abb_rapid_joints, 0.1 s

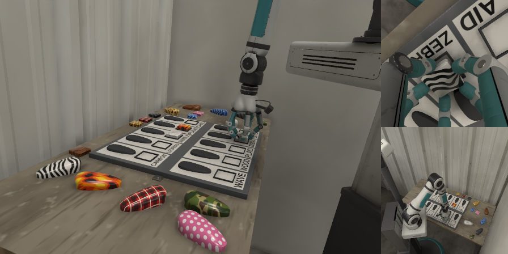R joints -34 45 129 2 5 -23, 357 201 42, 0 0 -100, 57 82 0, 45, tips 0 -31 147, 28 -9 147, 18 25 147, -18 24 147, -29 -10 146. Torso joints 866. Base. Camera -426 639 330, 91 -28 -31, -26 -96 9
MoveAbsJ [-33.9,45.3,129.2,1.6,5.4,-22.6], vmax, fine, tool0;
g_MoveTo 45.1;
Set_thumb [0.0,-31.4,147.1];
Set_index [27.8,-9.2,146.6];
Set_middle [17.5,24.5,147.0];
Set_ring [-17.6,24.5,146.5];
Set_little [-28.5,-9.6,146.1];
Set_torso [865.5];
Set_base [0.0,0.0,0.0];

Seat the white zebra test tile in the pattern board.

MoveAbsJ [-34.0,46.1,128.7,1.4,5.1,-22.9], vmax, fine, tool0;
g_MoveTo 30.1;
Set_thumb [0.0,-25.9,145.3];
Set_index [22.1,-7.5,144.3];
Set_middle [16.1,18.7,145.0];
Set_ring [-16.4,19.7,145.5];
Set_little [-22.7,-7.7,143.6];
